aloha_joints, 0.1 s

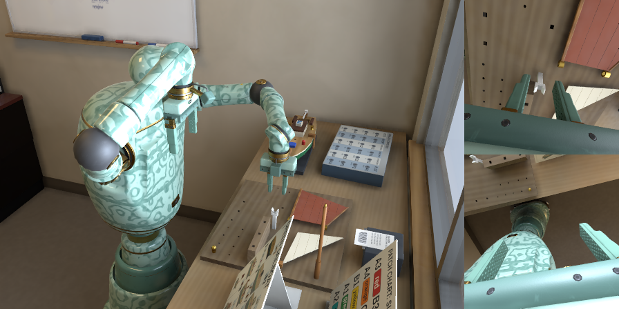R joints 148 47 -86 113 -97 143 -160, 303 -200 1278, 0 0 -100, 0 -100 0, 110. L joints 105 19 -97 89 -116 103 127, 505 58 991, 1 0 -100, 100 -1 1, 36. Torso joints 306. Base. Camera 749 -1092 1800, -28 82 -50, 95 32 -1
[1.840, 0.336, -1.692, 1.557, -2.018, 1.794, 2.208, 0.33, 2.587, 0.817, -1.508, 1.965, -1.695, 2.502, -2.794, 1.00, 0.306, 0.000, 0.000, 0.000]

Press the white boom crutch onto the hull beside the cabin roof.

[1.816, 0.250, -1.688, 1.482, -2.028, 1.778, 2.228, 0.33, 2.586, 0.816, -1.507, 1.965, -1.694, 2.501, -2.793, 1.00, 0.306, 0.000, 0.000, 0.000]
